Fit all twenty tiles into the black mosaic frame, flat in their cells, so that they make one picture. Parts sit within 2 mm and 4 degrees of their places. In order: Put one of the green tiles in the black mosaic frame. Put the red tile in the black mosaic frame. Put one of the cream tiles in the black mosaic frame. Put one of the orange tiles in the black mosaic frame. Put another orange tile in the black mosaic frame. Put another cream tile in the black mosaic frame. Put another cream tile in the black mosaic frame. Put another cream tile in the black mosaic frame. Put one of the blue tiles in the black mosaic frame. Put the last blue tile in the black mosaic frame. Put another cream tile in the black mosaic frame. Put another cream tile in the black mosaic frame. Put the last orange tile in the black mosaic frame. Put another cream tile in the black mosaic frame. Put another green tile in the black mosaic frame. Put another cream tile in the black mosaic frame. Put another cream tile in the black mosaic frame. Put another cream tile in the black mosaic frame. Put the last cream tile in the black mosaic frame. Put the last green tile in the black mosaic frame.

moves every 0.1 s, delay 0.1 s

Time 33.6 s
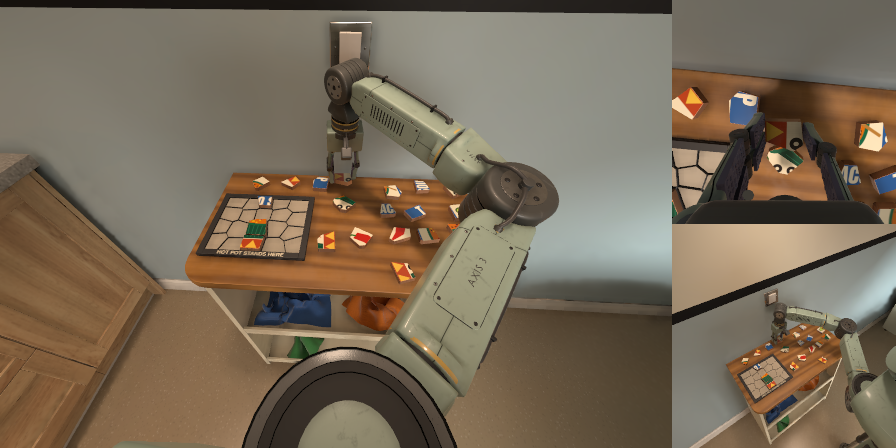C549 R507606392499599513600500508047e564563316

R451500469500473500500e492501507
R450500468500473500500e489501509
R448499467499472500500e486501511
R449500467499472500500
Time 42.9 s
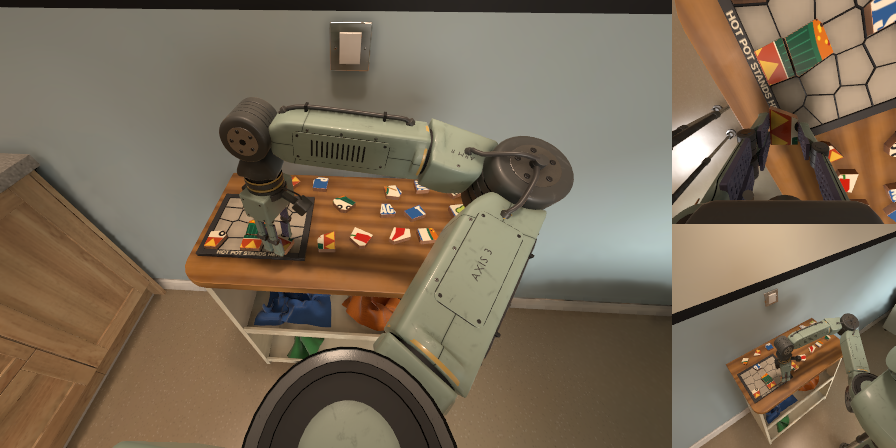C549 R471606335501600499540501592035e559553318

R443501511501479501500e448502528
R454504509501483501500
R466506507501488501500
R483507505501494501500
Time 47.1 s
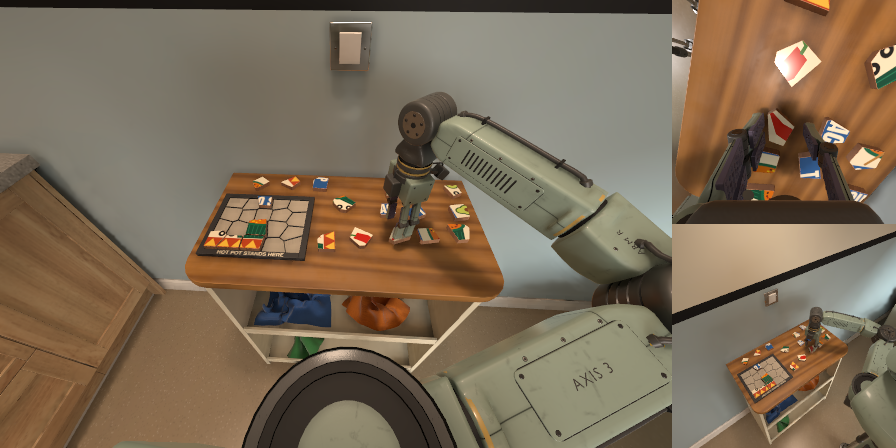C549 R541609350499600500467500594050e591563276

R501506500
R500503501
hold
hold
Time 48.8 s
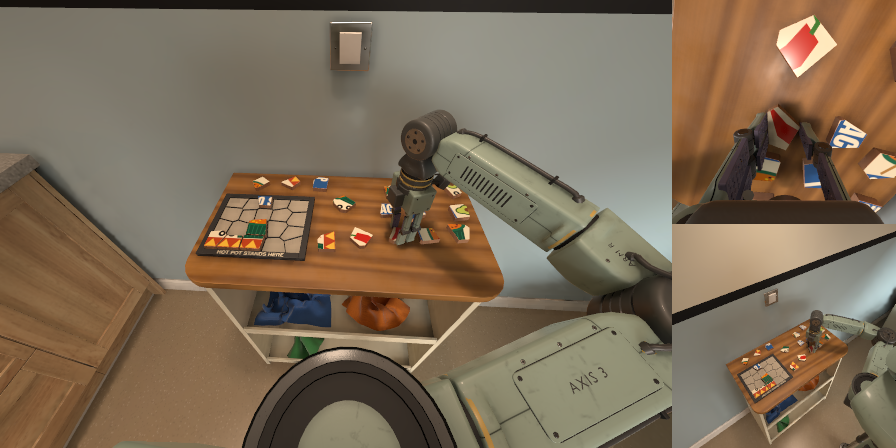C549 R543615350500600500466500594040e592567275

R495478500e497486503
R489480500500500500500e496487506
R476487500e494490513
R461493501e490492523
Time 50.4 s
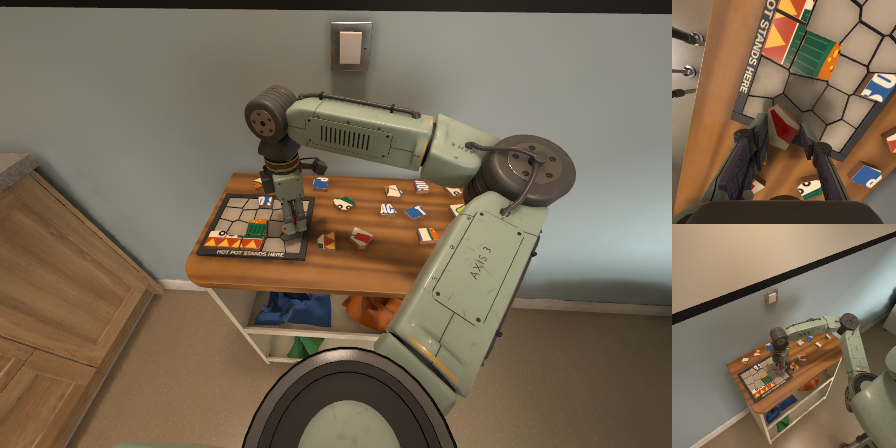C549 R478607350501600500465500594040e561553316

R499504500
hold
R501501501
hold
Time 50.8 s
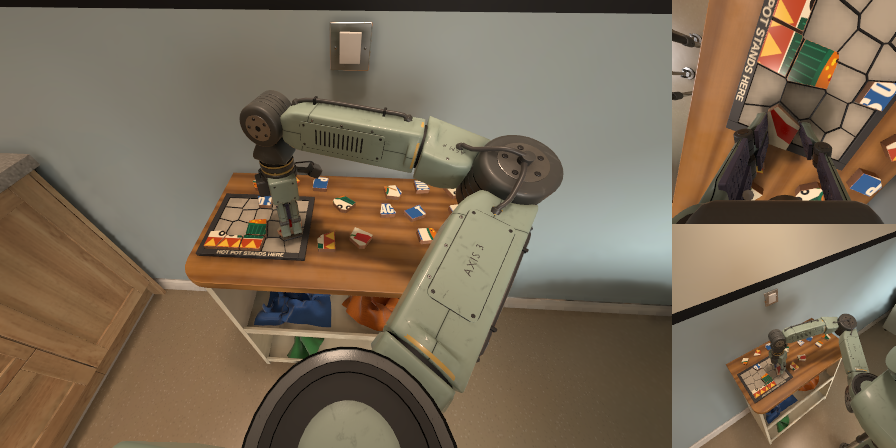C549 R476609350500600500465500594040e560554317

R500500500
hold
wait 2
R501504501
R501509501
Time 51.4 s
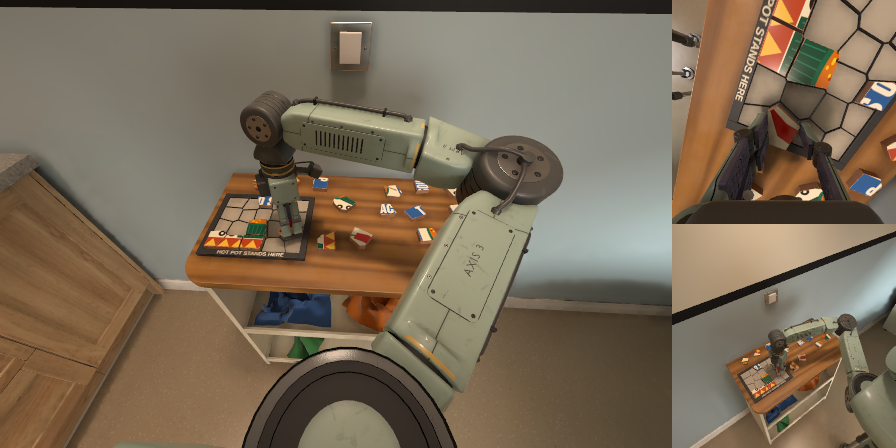C549 R476609350500600500465500594040e560554317

R501510501
R501508501
R500505500
R500502500500500500510
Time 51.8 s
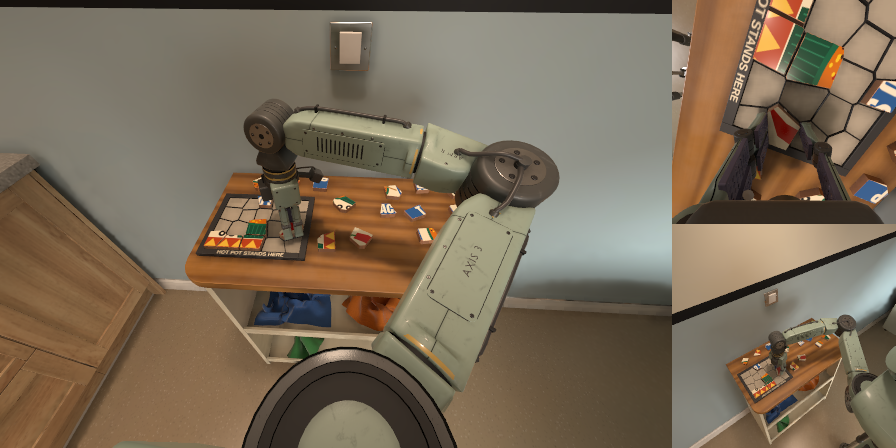C549 R477613351500600500465500594040e561556317

R500500500500500500505
hold
R500500500
hold
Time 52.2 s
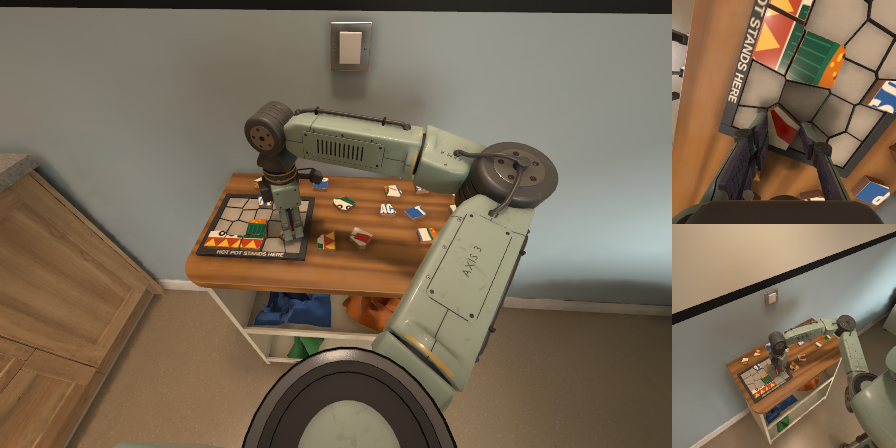C549 R477614351500600500465500594041e561556317

hold
hold
hold
R500494500
R501488500500500500503
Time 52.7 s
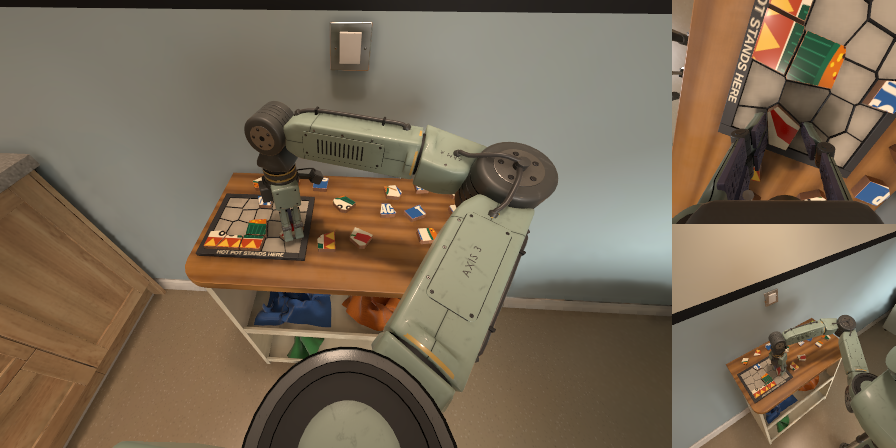C549 R477613351500600500465500594045e561556317

R505486500e503491495
R511487500500501500500
R526491499500502500500
R541496499500503500500e529503474
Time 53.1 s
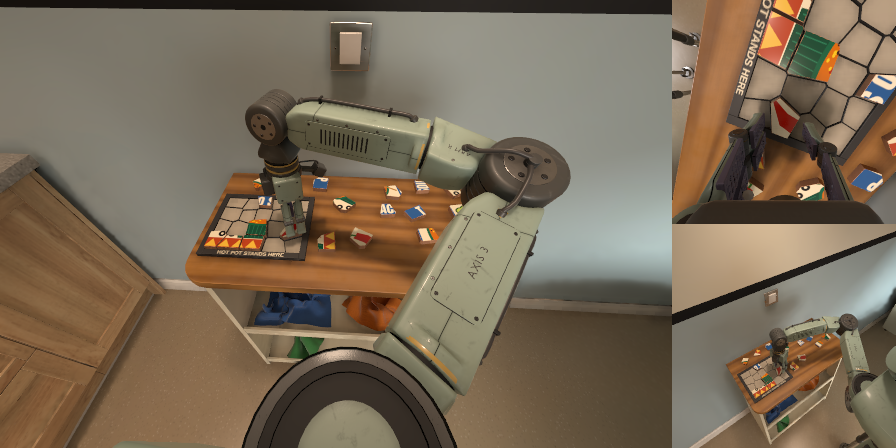C549 R480608351500600500466500594048e565554313

R552499499500504500500e534504466
R556500498500504500500e534505462
R558500498500504500500e532506460
R559500499500504500500e528508461
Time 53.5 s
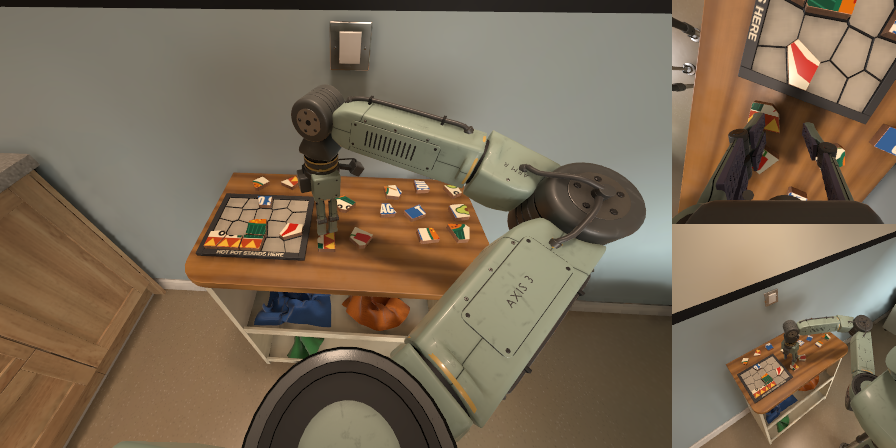C549 R504607350500600500471499596048e580556297

R558500499499504500500e524508462
R559500498499504499500e521507462
R558500498500504499500e517507464
R558500498500504499500e515507465
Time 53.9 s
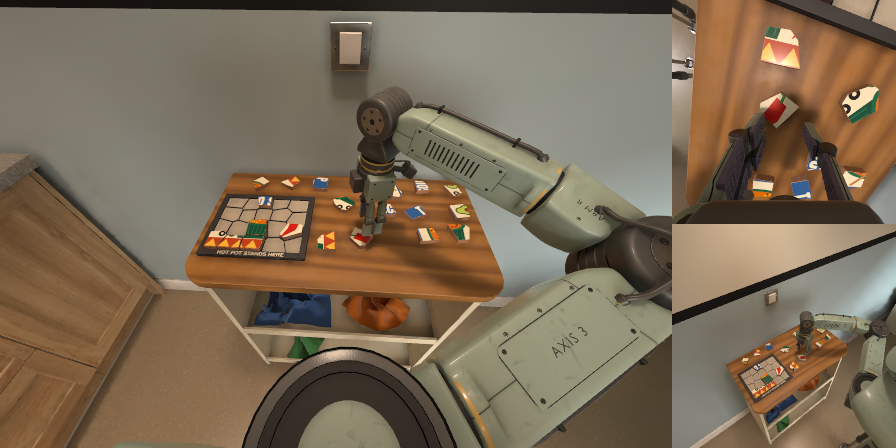C549 R529607350499600500477500597048e589560280

R557501499500504499500e512506468
R555502499500504499500e509506473
R545505499500504500500e506506480
R533508499e504505486
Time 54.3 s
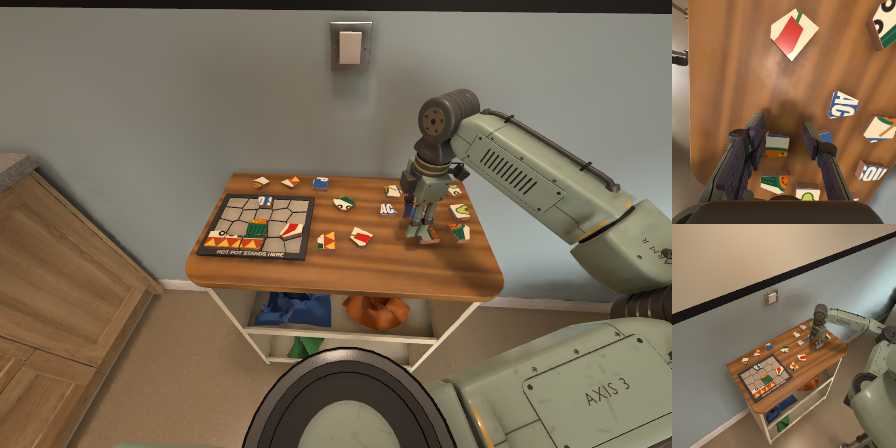C549 R554608349499600500483500599048e593563268

R517509500500501499500
R505508500
R500506500
R499503500
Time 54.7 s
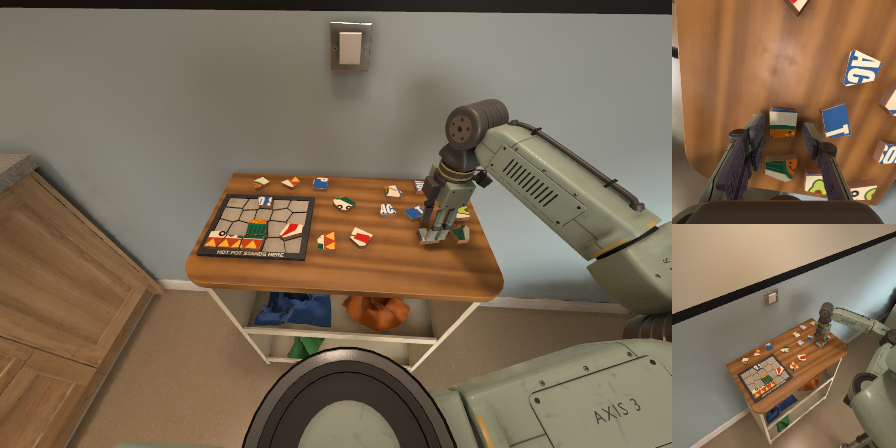C549 R560611349500600500485500599048e594565266

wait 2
R500500500
hold
R500501500
R500505500
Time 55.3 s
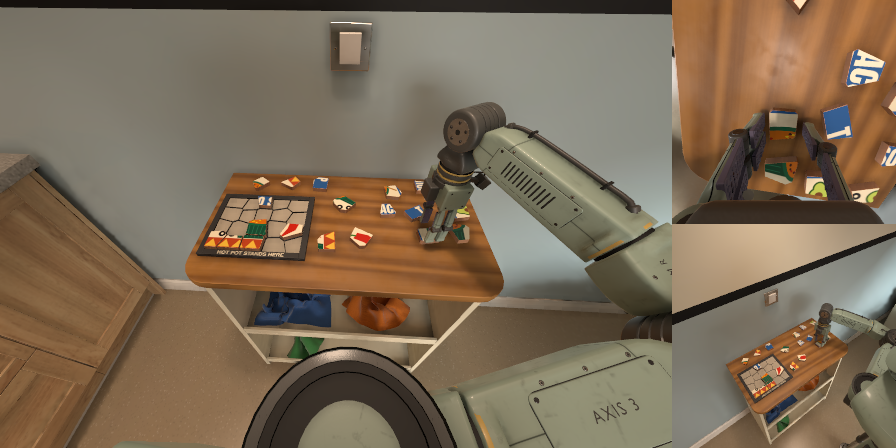C549 R560612349500600500485500599048e594565266

R501509500
R501509499500501500500
R501507499
R500505500
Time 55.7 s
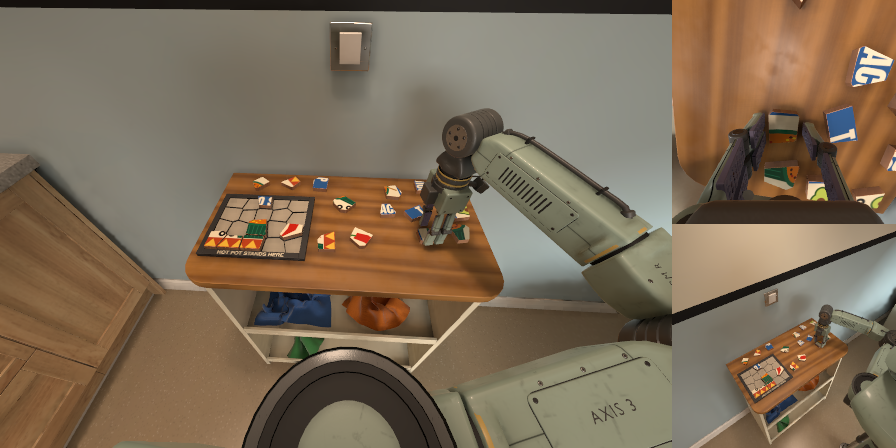C549 R561615348500600500485500599048e595567266

R500502500500500500487
R500501500
R500500500
hold
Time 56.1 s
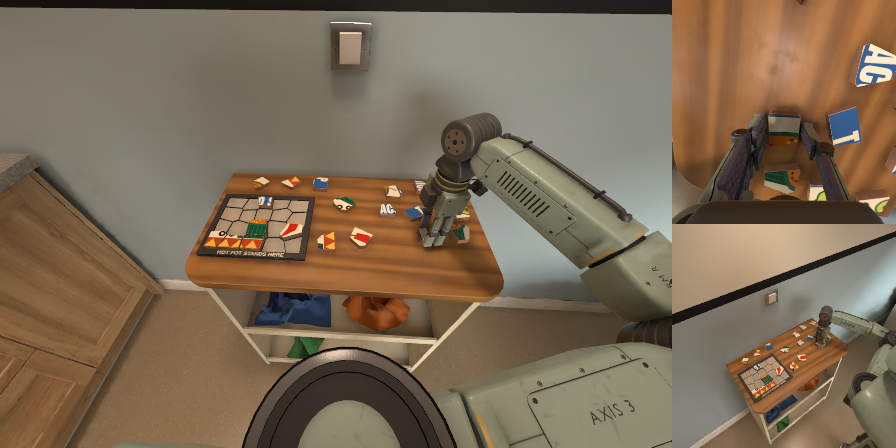C549 R561616348500600500486500599039e595568266

R500498500
R500491500
R499482500500501500495
R495479501500503500500e497485504
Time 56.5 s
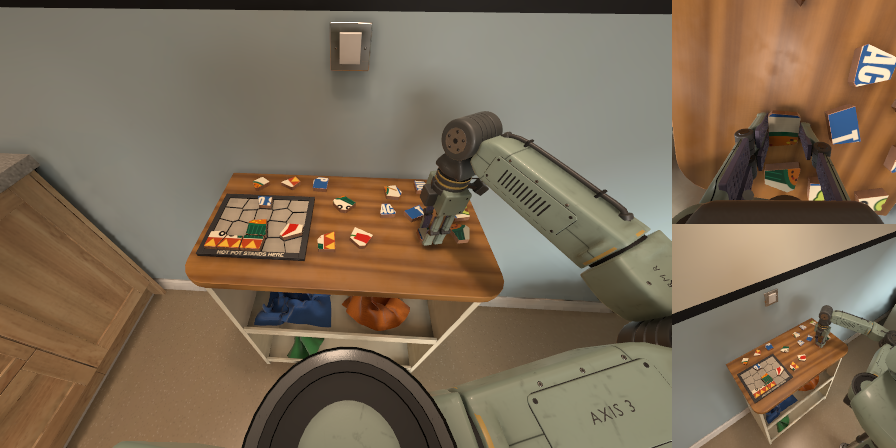C549 R561613348500600500486500599039e594566266

R488480502500506500500
R471486505500513500500
R455493507500521500500e491486524
R445498509499526500500e487484532
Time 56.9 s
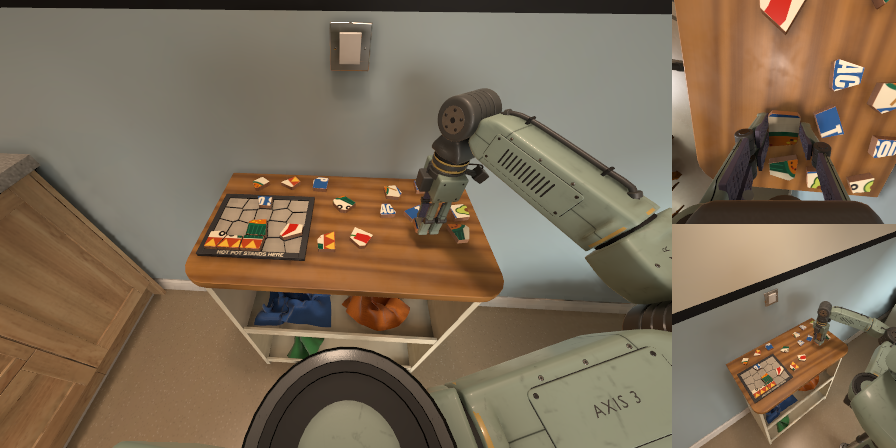C549 R551606350500600500501500600038e592559272

R439500509499529500500e484484536
R437500510500530500500e481484538
R436500510501530501500e477484539
R436500510500530501500e472483540
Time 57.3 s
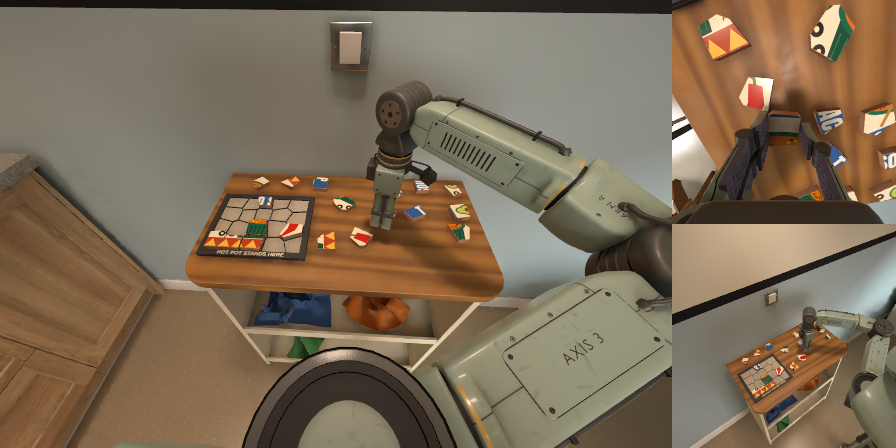C549 R525606354501600500543500590038e583552289

R436500510500531501500e467483541
R435499511500531500500e465489542
R435500510500531500500e463500544
R437500510500530501500
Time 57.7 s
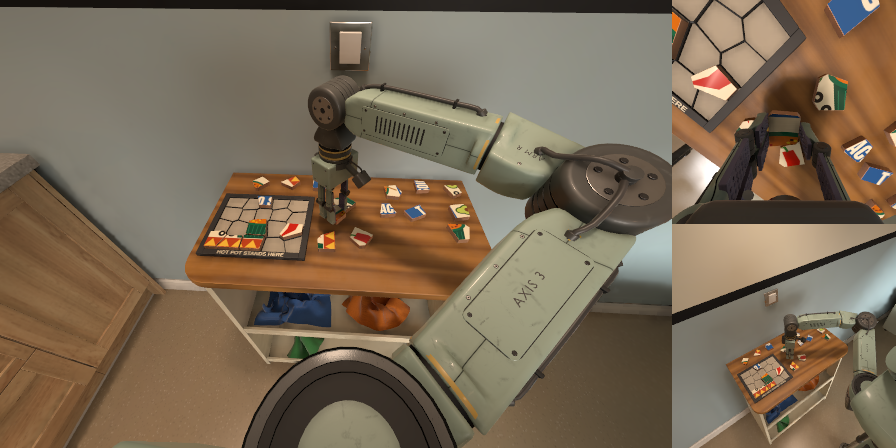C549 R496606358501600500579500562038e567547308

R438500510501530501500e458504538
R437500510501530500500e454507537
R439502510500529500500e453503531
R452504508500524501500e460498521
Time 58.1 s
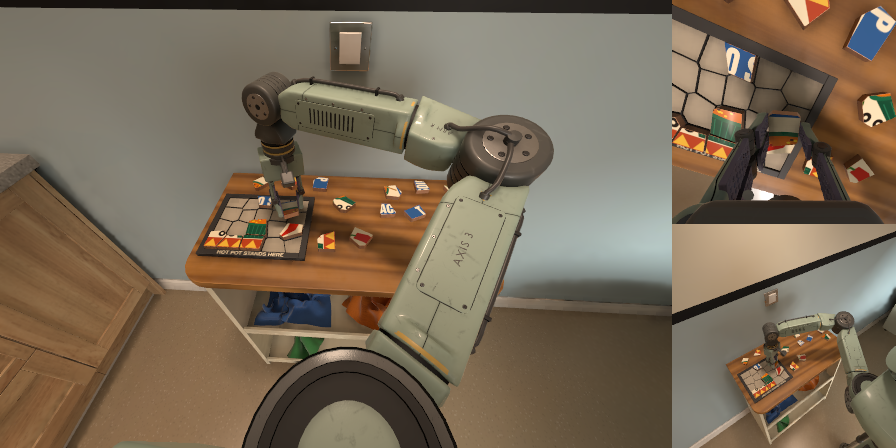C549 R469606362501600500598499522038e547548324

R465505506501517501500
R482506504501509501500
R494506502500504500500
R500504501
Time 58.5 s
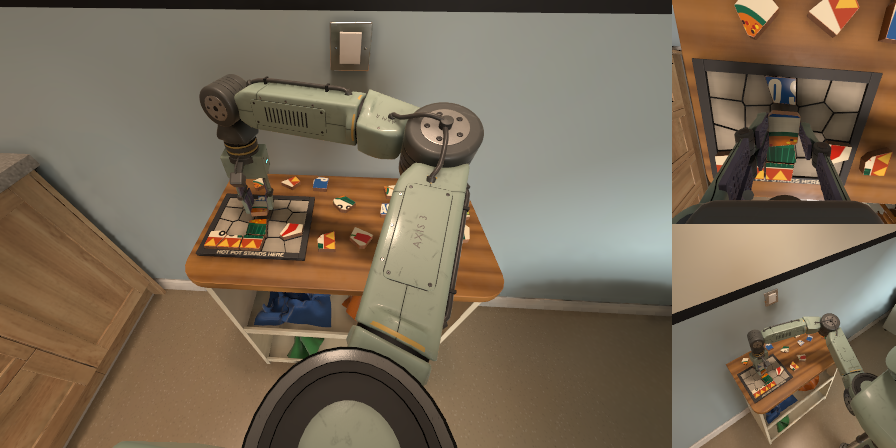C549 R456608365500600500600500500038e538549328

R501502500
R501501500
hold
hold
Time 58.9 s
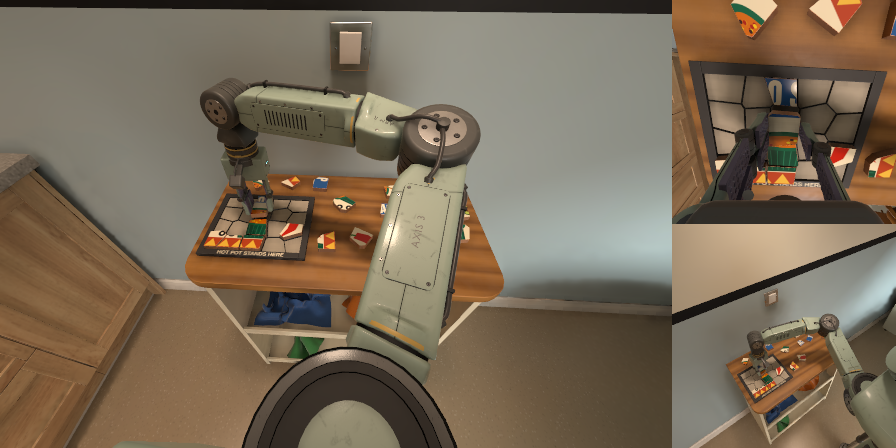C549 R456609365500600500600500500038e538549328

R501505501
R501509501
R501510501
R500508501
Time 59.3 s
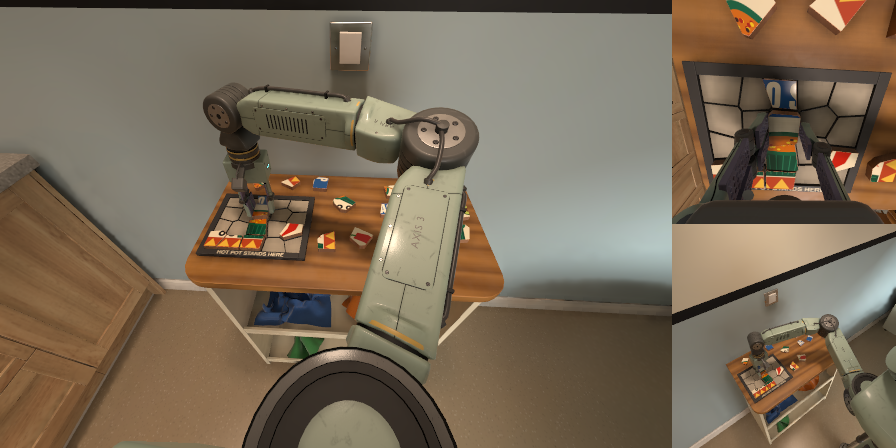C549 R456612365500600500600500500038e539551328

R500505500
R500502500500500500510
R500501500500500500504
hold
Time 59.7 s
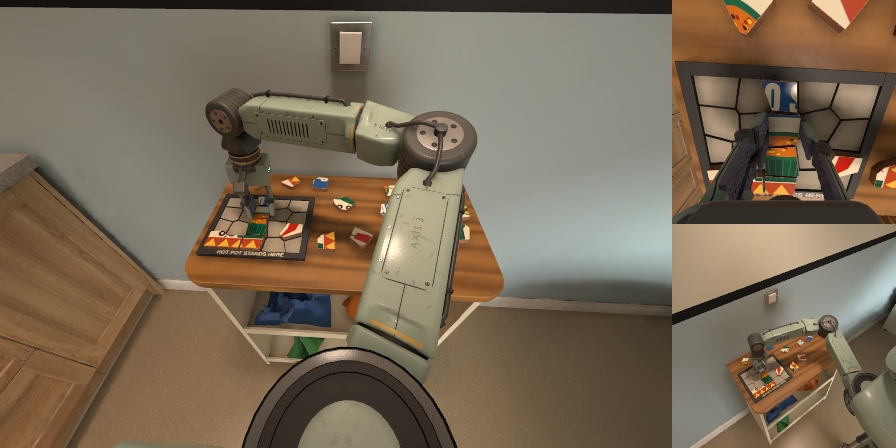C549 R456614365500600500600500500043e539551328

hold
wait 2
R500493500
R501487500500500500509
R505485500500498500500e503491496
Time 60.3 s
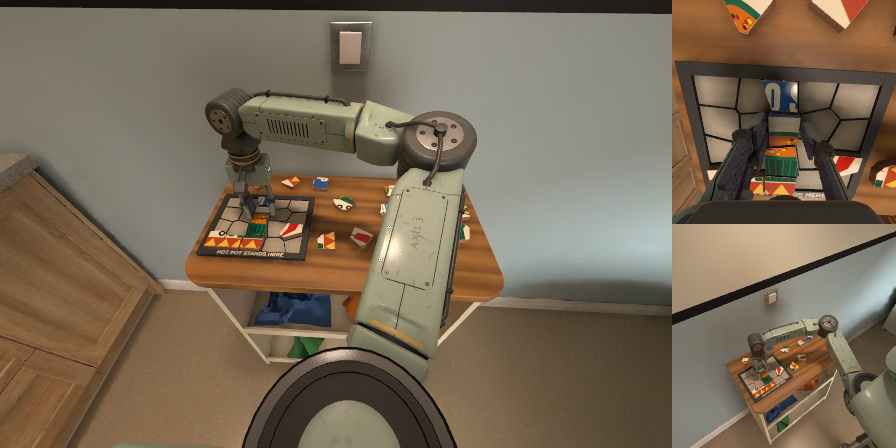C549 R456612365500600500600500500043e539550328

R511487501500493500500
R525491502500484500500
R540496503500476500500
R550499503500471501500e539508481
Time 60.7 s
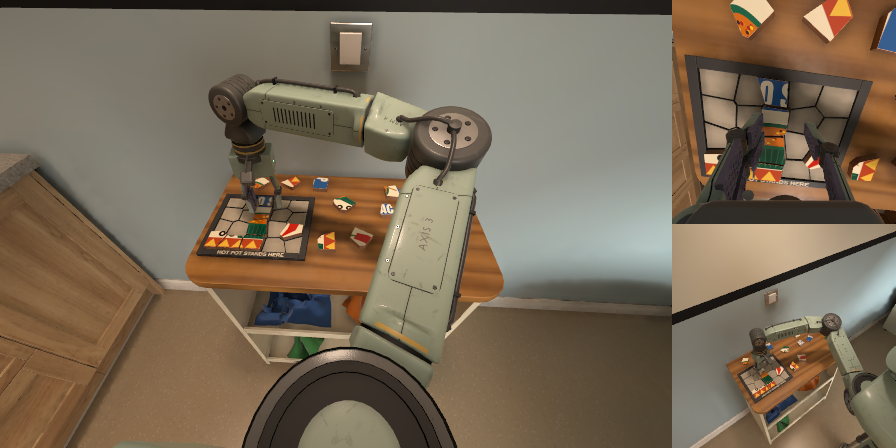C549 R465607366500600500599500517052e547551324

R554500503500468501500e539508478
R557500504500466500500e539511476
R557500504500465500500e536514476
R558500504500465499500e533513475
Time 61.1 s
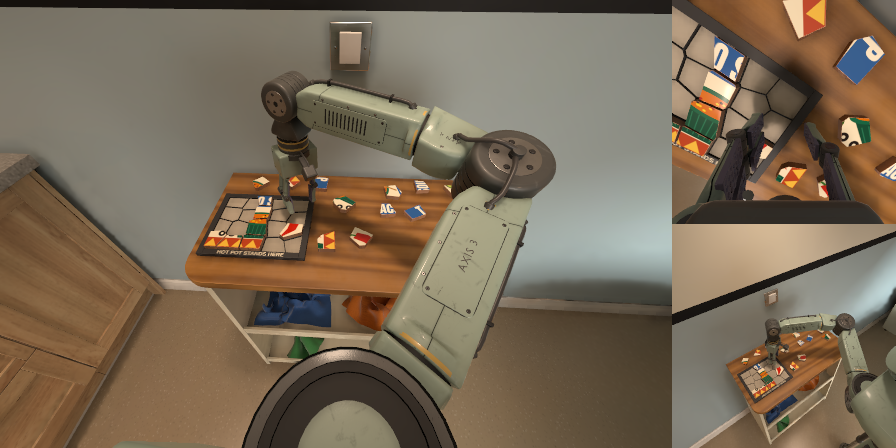C549 R488607367499600500579500561052e564555314

R556500504501466499500e529511475
R557501504500465499500e527512475
R556500504500466500500e524510475
R556501504500466500500e521511476
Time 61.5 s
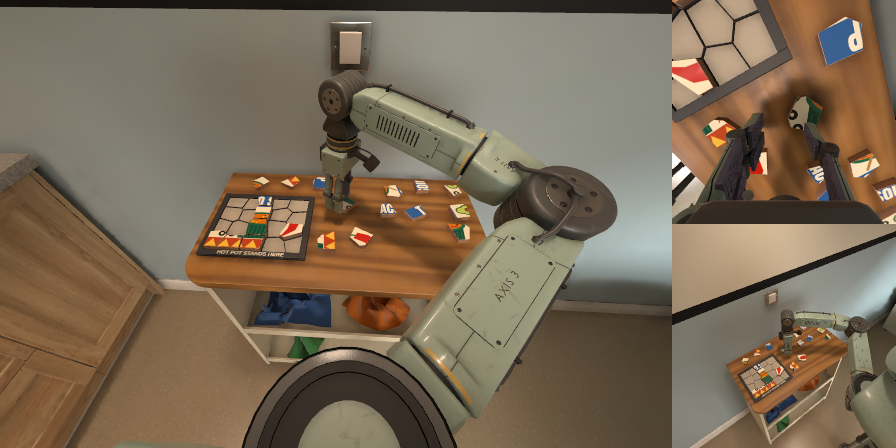C549 R513607369500600500539500592052e576561303

R553502503500467500500e518511478
R544505503500473499500e513511484
R531508503501480499500e509507488
R517510501501489499500
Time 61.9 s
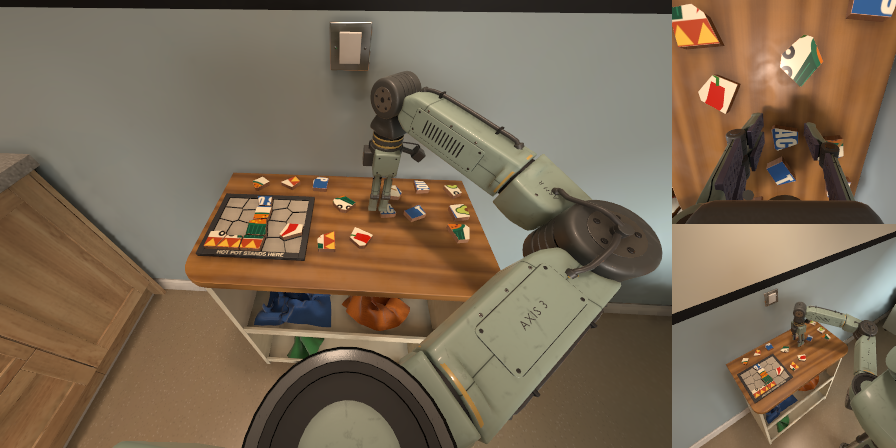C549 R534608370499600500496500600052e583565295

R506508500500496499500
R500505500
R499503501500500500500
hold
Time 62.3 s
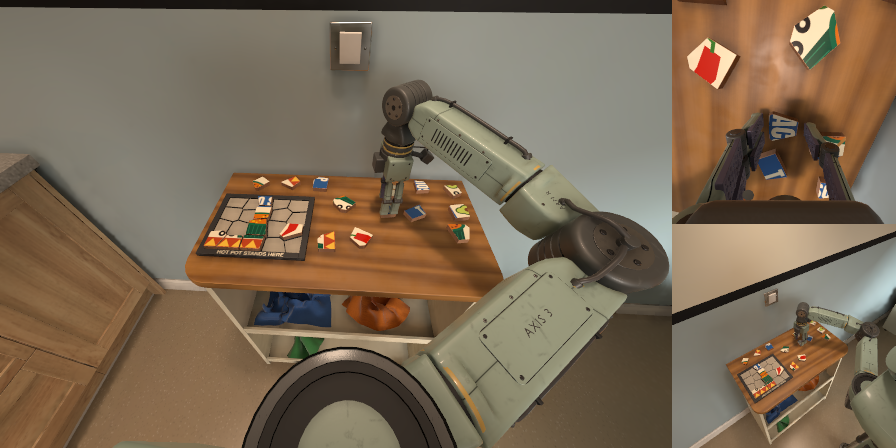C549 R537611370500600500489500599052e583566295

hold
R500500500
hold
R500501500
R500505499
R500509499
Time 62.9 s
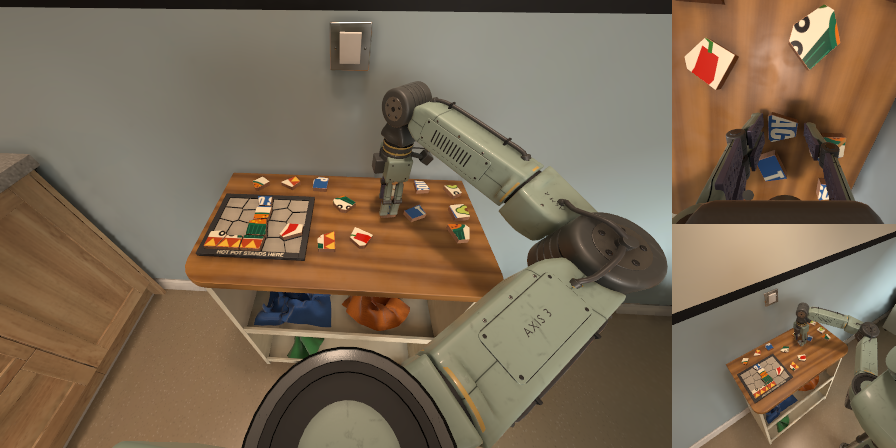C549 R537612371500600500489500599052e583566295

R500509499
R500507500
R500504500
R500502500500500500486
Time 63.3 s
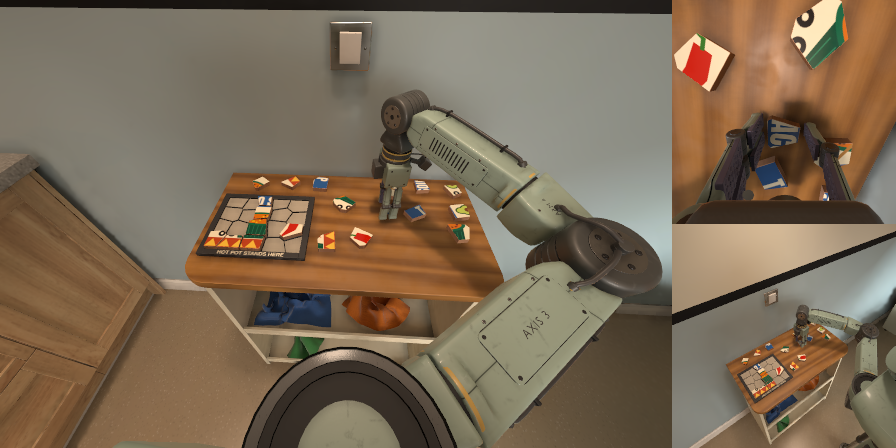C549 R537616370500600500490500599052e584569294

hold
hold
hold
R500499500
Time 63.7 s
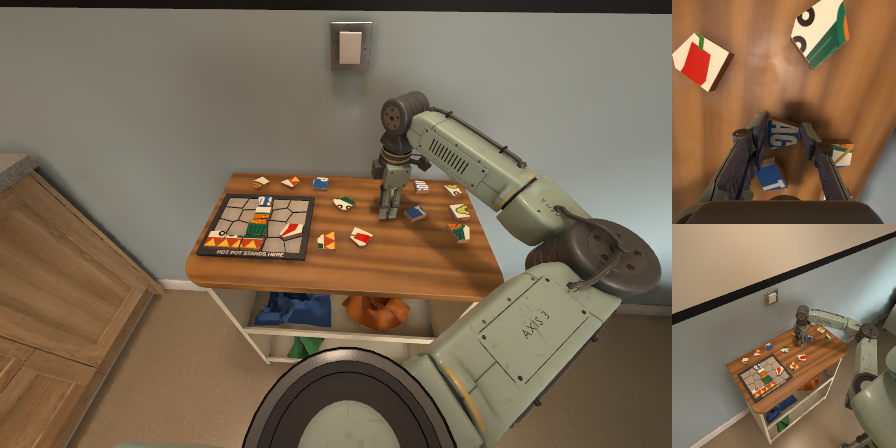C549 R537616370500600500490500599042e584569294

R500491500
R500482500500500500495
R495478500
R487480501e494485506
